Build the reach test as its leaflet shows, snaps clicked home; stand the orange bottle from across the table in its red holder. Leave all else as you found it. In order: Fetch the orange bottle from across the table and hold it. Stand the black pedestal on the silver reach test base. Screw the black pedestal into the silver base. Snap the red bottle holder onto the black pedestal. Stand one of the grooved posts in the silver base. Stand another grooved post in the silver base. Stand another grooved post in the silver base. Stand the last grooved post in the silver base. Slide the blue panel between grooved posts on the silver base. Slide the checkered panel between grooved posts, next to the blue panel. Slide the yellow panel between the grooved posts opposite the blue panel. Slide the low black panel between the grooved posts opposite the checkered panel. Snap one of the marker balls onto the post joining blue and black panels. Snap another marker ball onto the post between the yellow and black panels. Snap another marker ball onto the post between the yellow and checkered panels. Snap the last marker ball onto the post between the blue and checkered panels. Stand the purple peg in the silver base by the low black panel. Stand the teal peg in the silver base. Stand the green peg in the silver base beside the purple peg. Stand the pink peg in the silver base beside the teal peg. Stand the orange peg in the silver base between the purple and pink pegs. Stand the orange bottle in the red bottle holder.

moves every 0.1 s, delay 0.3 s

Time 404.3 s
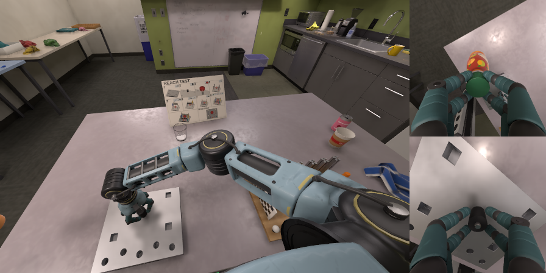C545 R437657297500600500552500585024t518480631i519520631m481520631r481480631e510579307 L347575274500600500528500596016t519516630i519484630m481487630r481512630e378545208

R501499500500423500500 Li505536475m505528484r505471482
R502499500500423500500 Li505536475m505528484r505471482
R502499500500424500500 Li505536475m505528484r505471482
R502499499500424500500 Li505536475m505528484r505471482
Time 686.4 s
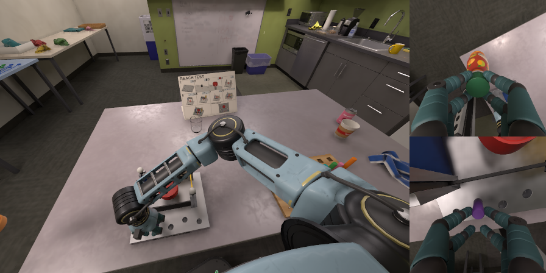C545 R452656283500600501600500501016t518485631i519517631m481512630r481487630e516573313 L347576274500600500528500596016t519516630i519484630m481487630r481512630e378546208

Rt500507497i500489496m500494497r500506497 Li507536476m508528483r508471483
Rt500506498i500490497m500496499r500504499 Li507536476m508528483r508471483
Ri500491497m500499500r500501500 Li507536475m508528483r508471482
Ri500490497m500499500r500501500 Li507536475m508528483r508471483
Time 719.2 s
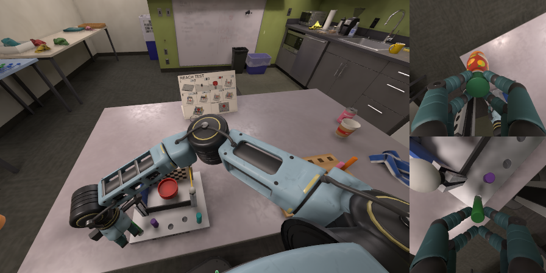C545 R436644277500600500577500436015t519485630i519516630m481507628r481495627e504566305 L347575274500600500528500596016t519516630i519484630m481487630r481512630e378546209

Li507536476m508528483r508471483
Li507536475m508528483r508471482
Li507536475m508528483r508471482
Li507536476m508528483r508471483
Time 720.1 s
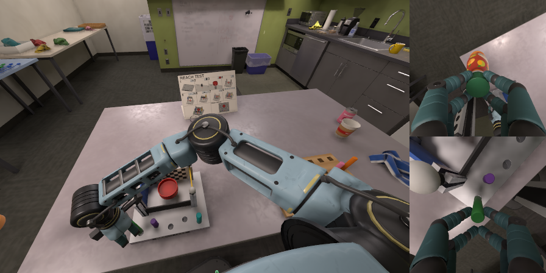C545 R436644278500600500577500436015t519485630i519516630m481507628r481495627e504566306 L347575274500600500528500596016t519516630i519484630m481487630r481512630e378546209

R502505499 Li507536476m508528483r508471483
R502506499 Li507536476m508528483r508471483
R502507499 Li507536475m508528482r508471482
R502507499 Li507536475m508528483r508471482
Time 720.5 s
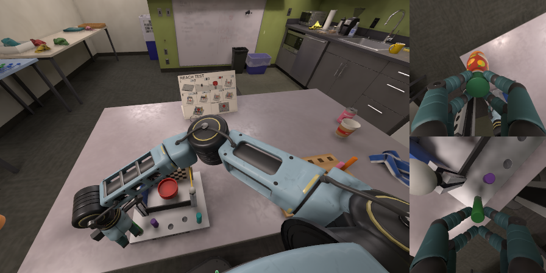C545 R437646278500600500577500436015t519485630i519516630m481507628r481495627e504566305 L347575274500600500528500596016t519516630i519484630m481487630r481512630e378546209

R502507500 Li507536475m508528483r508471482
R501506500 Li507536475m508528483r508471482
R501506500 Li507536475m508528483r508471482
R502507499 Li507536475m508528483r508471482
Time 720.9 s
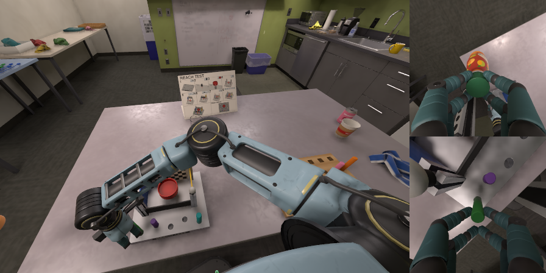C545 R437648277500600500577500436015t519485630i519516630m481507628r481495627e504568305 L347575274500600500528500596016t519516630i519484630m481488629r481512630e378546209

R502507499 Li507536475m508528483r508471482
R502507499 Li507536475m508528483r508471482
R502506500 Li507536475m508528483r508471482
R502505500 Li507536475m508528483r508471482
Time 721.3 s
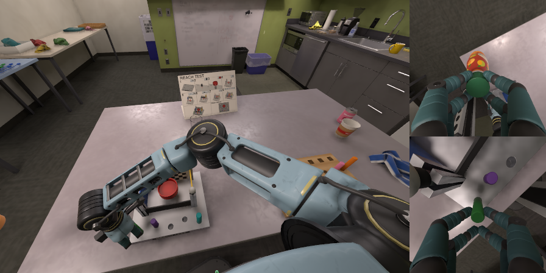C545 R437651277500600500577500436015t519485630i519516630m481507628r481495627e504569304 L347575274500600500528500596016t519516630i519484630m481488629r481512630e378546209

Li507536475m508528483r508471482
Li507536475m508528483r508471482
Li507536475m508528483r508471482
Li507536475m508528483r508471482
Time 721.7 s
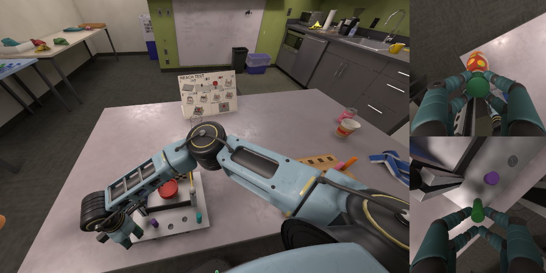C545 R437653278500600500577500436014t519485630i519516630m481507628r481495627e504570304 L347575274500600500528500596016t519516630i519484630m481488629r481512630e378546209

R502499500 Li507536475m508528483r508471482
Li507536475m508528483r508471482
Li507536475m508528483r508471482
Li507536475m508528483r508471482
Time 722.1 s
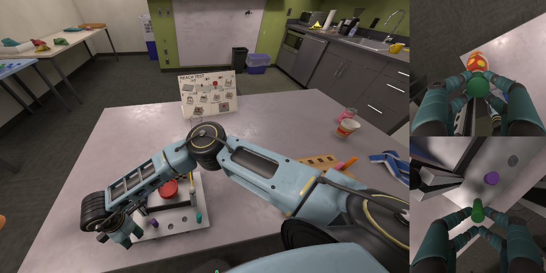C545 R437653278500600500577500436014t519485630i519516630m481507628r481495627e504570304 L347575274500600500528500596016t519516630i519484630m481488629r481512630e378546209

Li507536475m508528483r508471482
Li507536475m508528483r508471482
Rt500507497i500488495m500496498r500505498 Li507536475m508528483r508471482
R501499499t500502499i500496498m500499499r500502499 Li507536475m508528483r508471482
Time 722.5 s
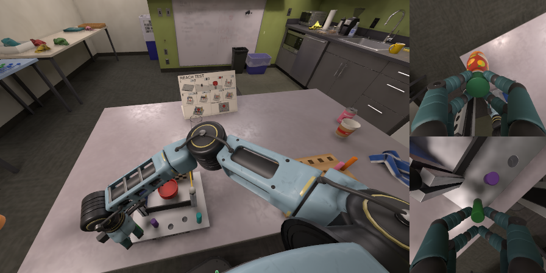C545 R437653278500600500577500436015t519485630i519516630m481507628r481495627e504570304 L347575274500600500528500596016t519516630i519484630m481488629r481512630e378546209

Rt500499500i500501500m500501500r500499500 Li507536475m508528483r508471482
R501498499t500497500i500503500m500503500r500497500 Li507536475m508528483r508471482
R502497499t500495500i500505500m500505500r500495500 Li507536475m508528483r508471482
R502492499t500493500i500507500m500510502r500488502 Li507536475m508528483r508471482
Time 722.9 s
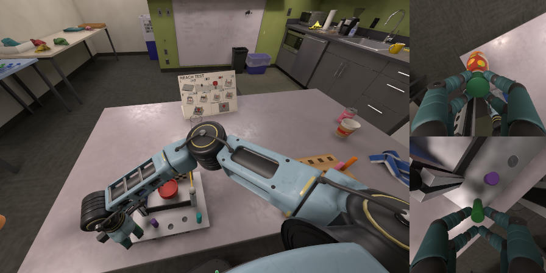C545 R437653278500600500577500436016t519484630i519516630m481508628r481494627e504570304 L347575274500600500528500596016t519516630i519484630m481488629r481512630e378546209

R502485500t500496501i500504501m500511503r500488503 Li507536475m508528483r508471482
R502474500m500509503r500490503 Li507536475m508528483r508471482
R502465499m500506501r500493501 Li507536475m508528483r508471482
R502455499m500504501r500496501 Li507536475m508528483r508471482
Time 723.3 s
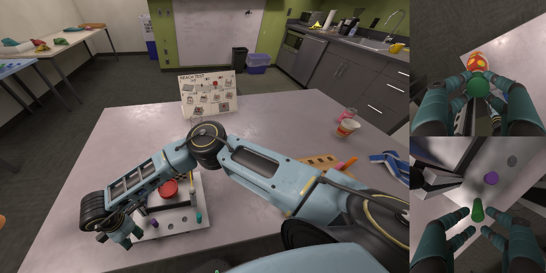C545 R437651277500600500577500436029t519477631i519523631m481516629r481484629e504569304 L347575274500600500528500596016t519516630i519484630m481488629r481512630e378546209

R502448499 Li507536475m508528483r508471482
R502446499 Li507536475m508528483r508471482
R502447499 Li507536475m508528483r508471482
R502454499 Li507536475m508528483r508471482
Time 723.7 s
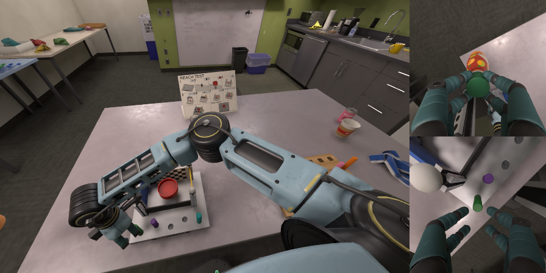C545 R437641277500600500577500436029t519477631i519523631m481522631r481478631e505565306 L347575274500600500528500596016t519516630i519484630m481488629r481512630e378546209

R502462500 Li507536475m508528483r508471482
R502475499 Li507536475m508528483r508471482
R502485499 Li507536475m508528483r508471482
Li507536475m508528483r508471482
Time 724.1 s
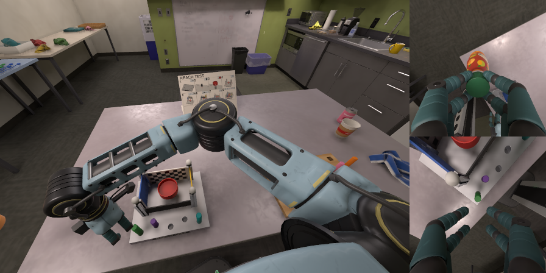C545 R437625277499600500577501436029t519477631i519523631m481523631r481477631e506557308 L347575274500600500528500596016t519516630i519484630m481488629r481512630e378546209

Li507536475m508528483r508471482
Li507536475m508528483r508471482
Li507536475m508528483r508471482
Li507536475m508528483r508471482
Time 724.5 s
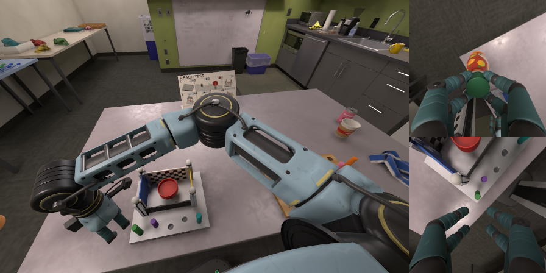C545 R437621277500600500577500436029t519477631i519523631m481523631r481477631e507554308 L347575274500600500528500596016t519516630i519484630m481488629r481512630e378546209

Li507536475m508528483r508471482
Li507536475m508528483r508471482 B500498500
Li507536475m508528483r508471482 B501497500
Li507536475m508528483r508471482 B501496500
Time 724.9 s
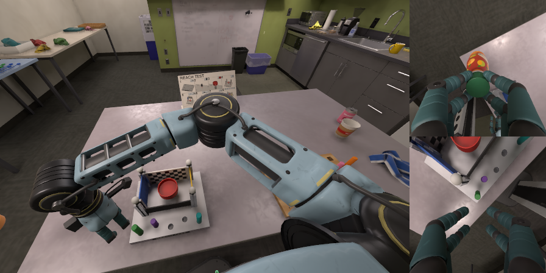C545 R437620277500600500577500436029t519477631i519523631m481523631r481477631e507554308 L347575274500600500528500596016t519516630i519484630m481488629r481512630e378546209

Li507536475m508528483r508471482 B501495500
Li507536475m508528483r508471482 B502494500
Li507536475m508528483r508471482 B502493500
Li507536475m508528483r508471482 B502493500
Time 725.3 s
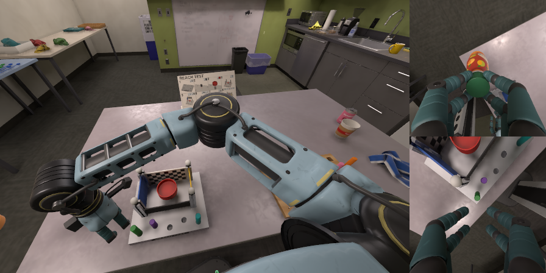C545 R437620277500600500577500436029t519477631i519523631m481523631r481477631e507554308 L347575274500600500528500596016t519516630i519484630m481488629r481512630e378546209

Li507536475m508528483r508471482 B502492500
Li507536475m508528483r508471482 B503491501
Li507536475m508528483r508471482 B503490501
Li507536475m508528483r508471482 B502490500
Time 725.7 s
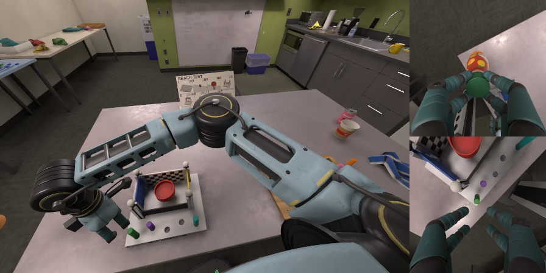C545 R437620277500600500577500436029t519477631i519523631m481523631r481477631e506554308 L347575274500600500528500596016t519516630i519484630m481488629r481512630e378546208

Li507536475m508528483r508471482 B502490500
Li507536475m508528483r508471482 B503489500
Li507536475m508528483r508471482 B503489500
Li507536475m508528483r508471482 B503489500
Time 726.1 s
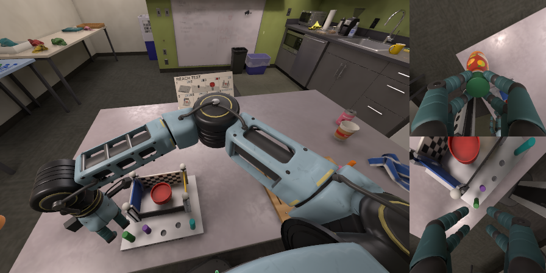C545 R437620277500600500577500436029t519477631i519523631m481523631r481477631e507554308 L347575274500600500528500596016t519516630i519484630m481488629r481512630e378546209

Li507536475m508528483r508471482 B503490500
Li507536475m508528483r508471482 B503490500
Li507536475m508528483r508471482 B502490500
Li507536475m508528483r508471482 B502491501
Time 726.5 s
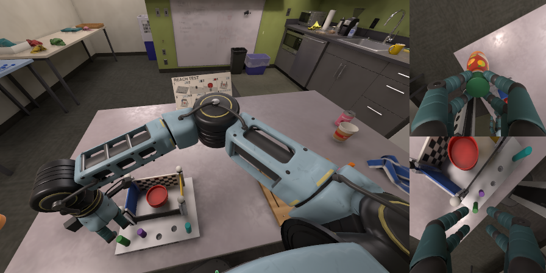C545 R437620277500600500577500436029t519477631i519523631m481523631r481477631e507554308 L347575274500600500528500596016t519516630i519484630m481488629r481512630e378546209

Li507536475m508528483r508471482 B502492501
Li507536475m508528483r508471482 B502492500
R501500500 Li507536475m508528483r508471482 B502493500
Li507536475m508528483r508471482 B502494500
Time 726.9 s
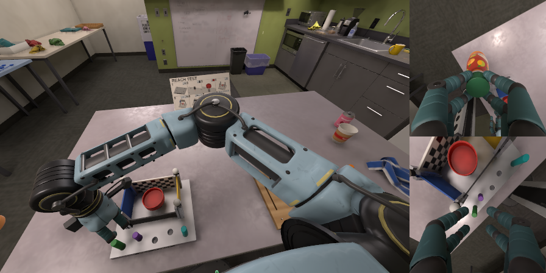C545 R437620277500600500577500436029t519477631i519523631m481523631r481477631e506554308 L347575274500600500528500596016t519516630i519484630m481488629r481512630e377546208

Li507536475m508528483r508471482 B501495500
Li507536475m508528483r508471482 B501496500
Li507536475m508528483r508471482 B501497500
Li507536475m508528483r508471482
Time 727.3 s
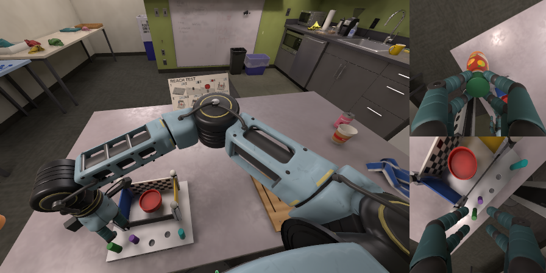C545 R437621277500600500577500436029t519477631i519523631m481523631r481477631e506554308 L347575274500600500528500596016t519516630i519484630m481488629r481512630e378546208

Li507536475m508528483r508471482 B500499500
Li507536475m508528483r508471482 B500498500
Li507536475m508528483r508471482 B501496500
Li507536475m508528483r508471482 B501496500
